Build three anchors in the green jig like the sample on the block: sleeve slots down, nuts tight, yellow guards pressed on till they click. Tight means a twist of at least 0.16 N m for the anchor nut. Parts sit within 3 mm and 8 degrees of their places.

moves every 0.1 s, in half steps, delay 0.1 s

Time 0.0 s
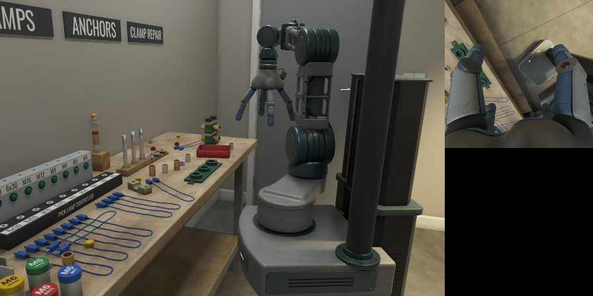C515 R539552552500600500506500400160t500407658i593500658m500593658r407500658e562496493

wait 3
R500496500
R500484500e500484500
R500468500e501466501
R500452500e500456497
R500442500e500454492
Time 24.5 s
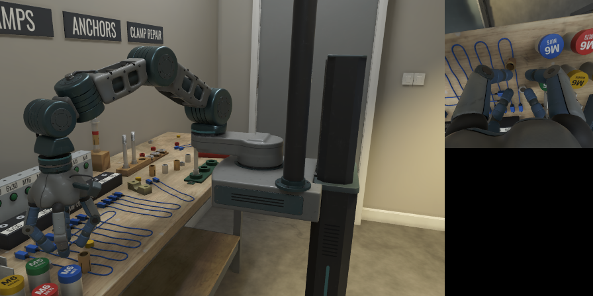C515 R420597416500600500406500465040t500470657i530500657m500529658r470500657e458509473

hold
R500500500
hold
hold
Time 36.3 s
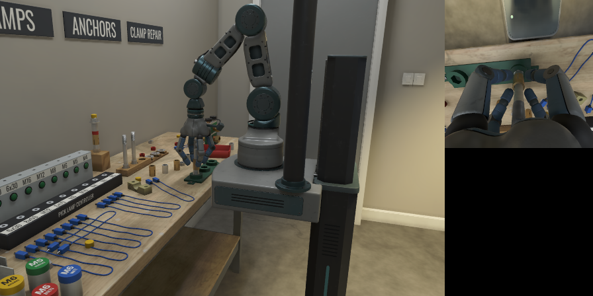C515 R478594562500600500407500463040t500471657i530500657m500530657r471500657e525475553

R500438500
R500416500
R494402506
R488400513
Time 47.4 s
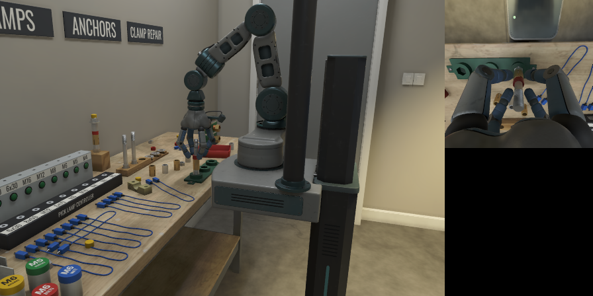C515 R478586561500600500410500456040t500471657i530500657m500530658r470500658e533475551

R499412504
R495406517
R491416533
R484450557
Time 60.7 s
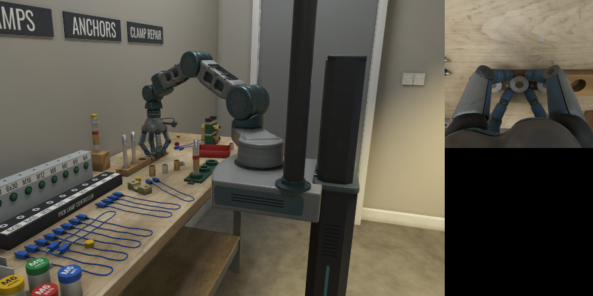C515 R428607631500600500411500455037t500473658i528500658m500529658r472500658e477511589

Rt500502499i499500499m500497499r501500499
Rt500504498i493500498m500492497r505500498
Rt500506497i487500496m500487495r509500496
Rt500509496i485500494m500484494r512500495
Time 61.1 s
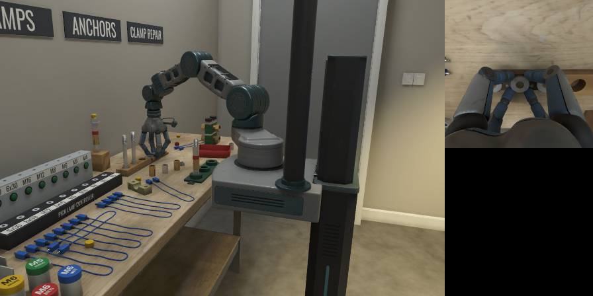C515 R428608631500600500411500455034t500475658i528500658m500528658r474500657e477511589

hold
Rm500486494
Rt500507497i487500495
hold
hold
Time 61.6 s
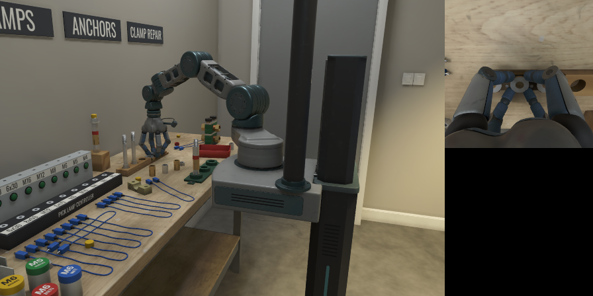C515 R428608631500600500411500455032t500476657i527500657m500527657r475500657e477511589

R500486500e507500498
R503468497
R511442488
R518426476
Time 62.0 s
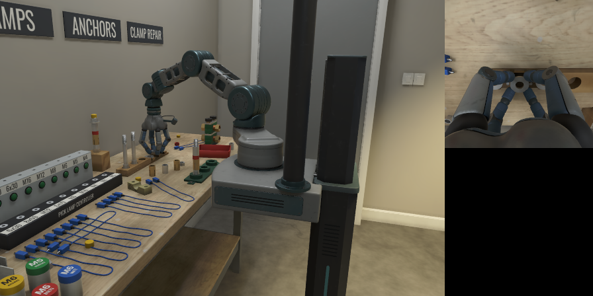C515 R429601630500600500411500455032t500476657i526500657m500527657r475500657e480508587

R531424455
R545434441
R555448428
R559460421
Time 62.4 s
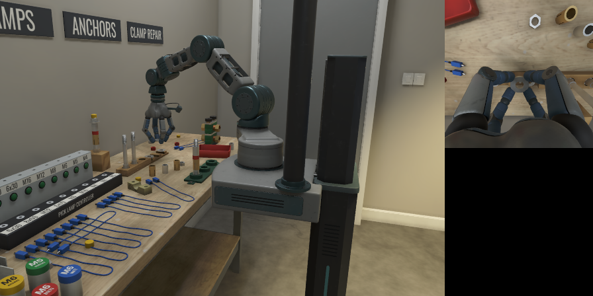C515 R437588618500600501411500455032t500476657i526500657m500527657r475500657e491494579

R562466418
R562466418
R562466418
R562466418
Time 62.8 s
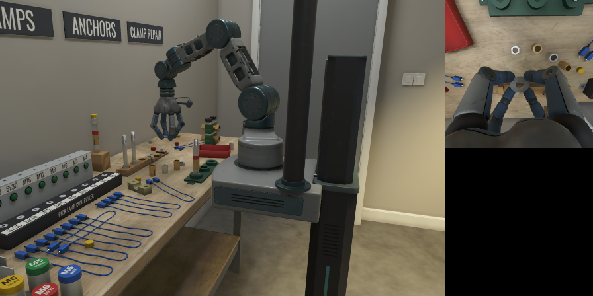C515 R449580601500600501411500455032t500476657i526500657m500527657r475500657e505483568

R562466418
R562466421
R560466419
R562466418
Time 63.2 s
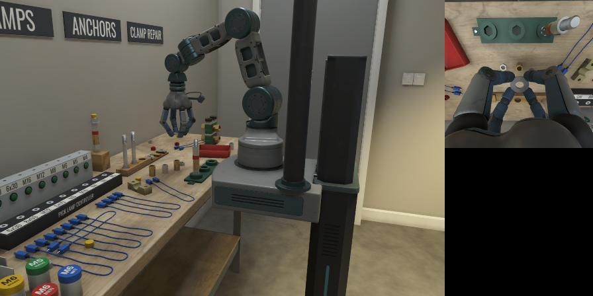C515 R462573584500600501411500455032t500476657i526500657m500527657r475500657e521476557

R562466418i487501495m501487495r510501496
R559468421
R553476429i487501495m501487495r510501496
R544488442i487501495m501487495r510501496
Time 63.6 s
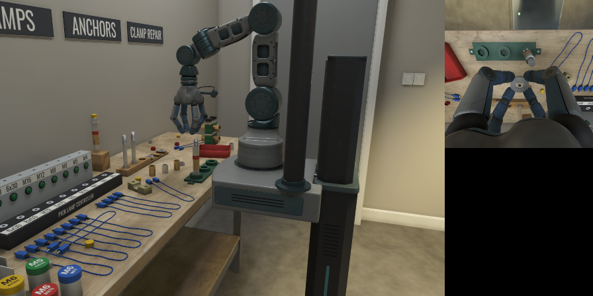C515 R474567568500600501411500455032t500476657i526500657m500527657r475500657e539474550

R527508463i487501495m501487495r510501496
R514524480i487501495m501487495r510501496
R504526490i487501495m501487495r510501496
R501518496i487501494m501487494r510501495
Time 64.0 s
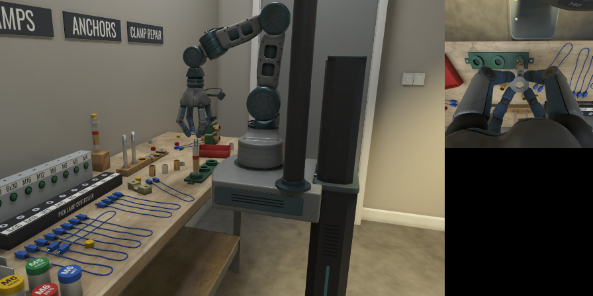C515 R478570562500600501411501455032t500476657i526500657m500527657r475500657e542474550

R500510500i487501494m501487494r510501495
Ri487501495m502487495r510501496
Ri487501494m501487495r510501496
R500500500i488501495m501487495r510501496
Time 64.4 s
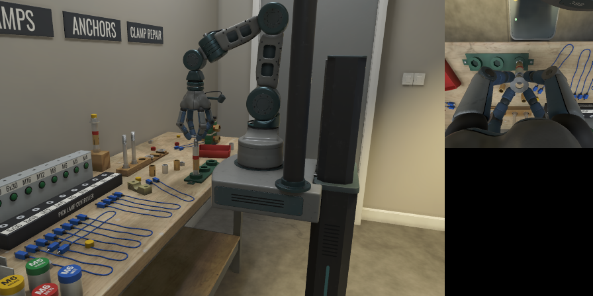C515 R478572562501600500411501455031t500476657i526500657m500526657r475500657e541474550

Ri488501495m501487495r510501496
Ri488501495m501487495r510501496
Ri488501495m501488495r510501496
R500502500i488501495m501488495r510501496
R501508499i488501495m501488495r510501496
R500512497i488501495m501488495r510501496
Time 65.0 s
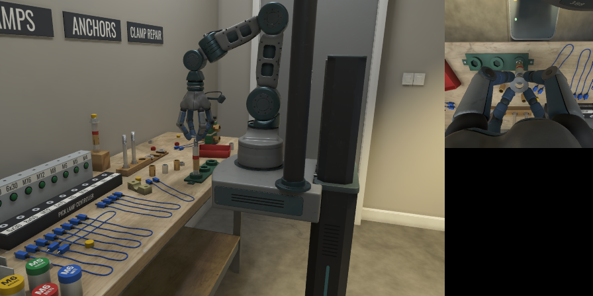C515 R478572562500600500411501455031t500476657i525500657m500526657r475500657e541474550

R500514497i488501495m501488495r511501496
R500518500i488501495m501488495r511501496
R501522501i488501495m501488495r511501496
R500526500i488501495m501488495r511501496
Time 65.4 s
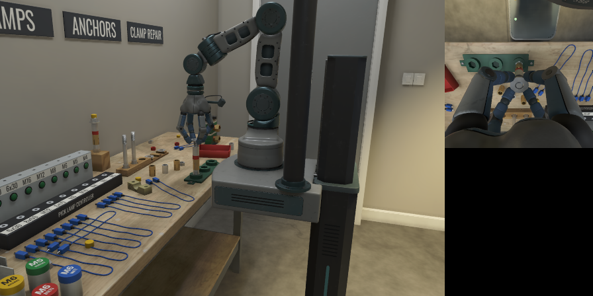C515 R478576562501600500411501455031t500476657i525500657m500526657r475500657e539474550

R500526500i488501495m501488495r511501496
R500520500t500503499i494501498m501494498r505501498
R500510500t500500499i501500500m500499500r500500499
R500502500t500498500i502500500m500502500r498500500
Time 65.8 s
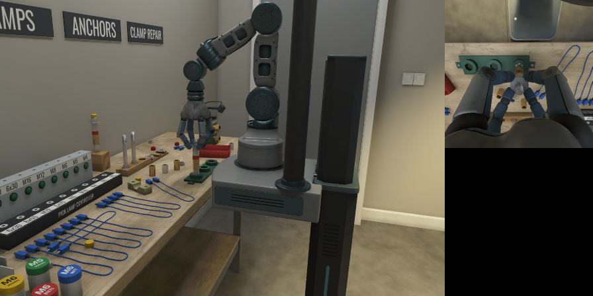C515 R478580562501600500411501455033t500475657i526500657m500527658r474500657e536474551

R500500500t500496500i504500500m500504500r496500500
Rt500489500i510500499m500510499r490500500
Ri509500500m500509500
Rt500493500i506500500m500506500r493500500
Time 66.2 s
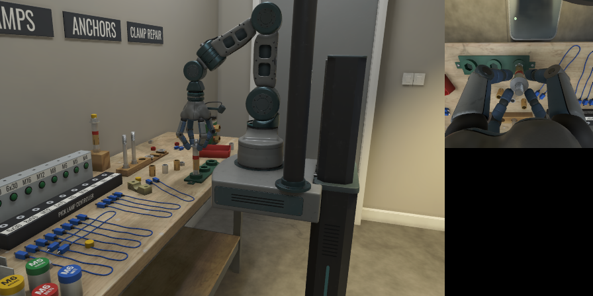C515 R478581562501600500411501455050t500466657i534500657m500534657r467500657e536474551

hold
hold
hold
R500484500t500509500i491500500m500495500r509500500
R499464499
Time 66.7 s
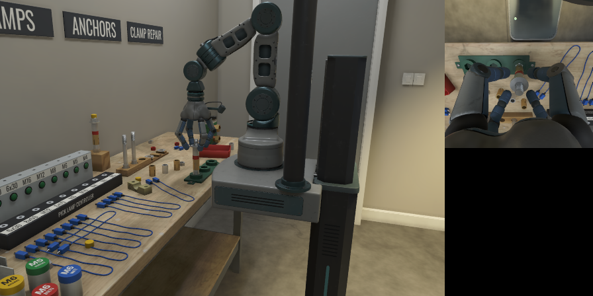C515 R478579562501600500411501455051t500465657i535500657m500536657r465500657e537474551

R496440493499498501500t500504500i496500500r504500500
R491426483t500503500i497500500m500495500r504500500
R482436461500496500500m500495500
R472458440501492499500t500501499i498500499m500498499r503500499
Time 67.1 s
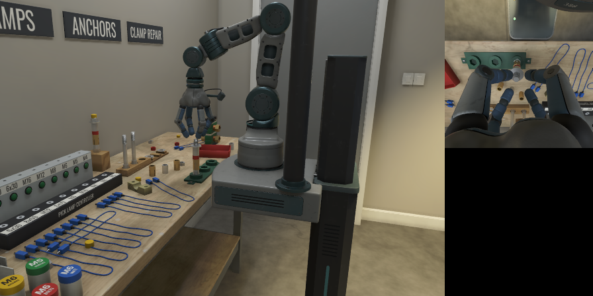C515 R476566558499600500412499453038t500472657i528500657m500529657r472500657e543475550

R460488420500490497500t500505498i492500497m500493497r507500497
R455512408499490499500t500501500i498500500m500498500r502500500
R452524402499490501500t500503500i495500499m500494499r505500499e432496496
R454526401499488501500t500505498i493500497m500492497r508500497
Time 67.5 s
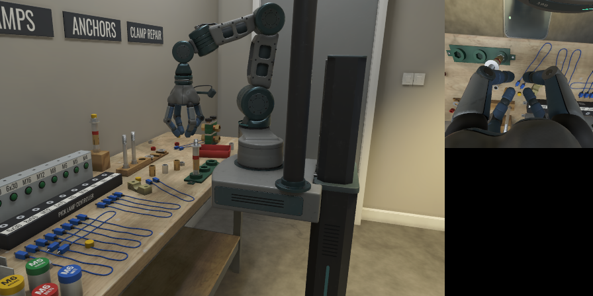C515 R467567540500600501415500447032t500474656i524500656m500525656r476500656e533474552

R457526401499488501500t500498501i502500501m500502501r498500501
R452526402497488500500i505500502r495500502
R454528403499490499500t500496502
R454526403499488501500
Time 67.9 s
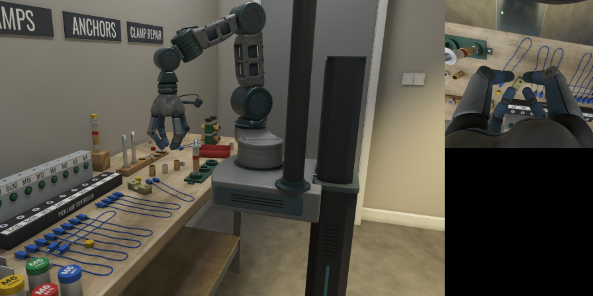C515 R457572520501600500420501440034t500473657i526500657m500526657r475500657e515475547

R452526402499488501500
R454526403499490501500
R454528403499490501500
R454526403499488501500
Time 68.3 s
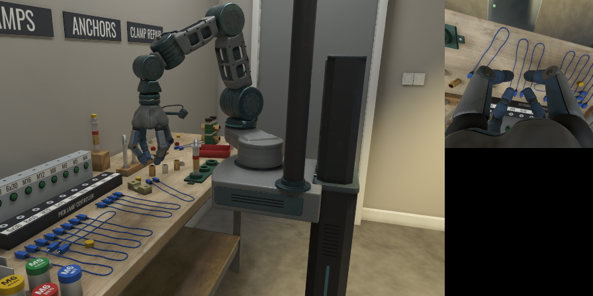C515 R447578499500600500425501434034t500473657i527500657m500527657r474500657e498478536

R454526403499488501500e435530435
R454526403499488501500
R455526405499490501500
R454526403499490501500
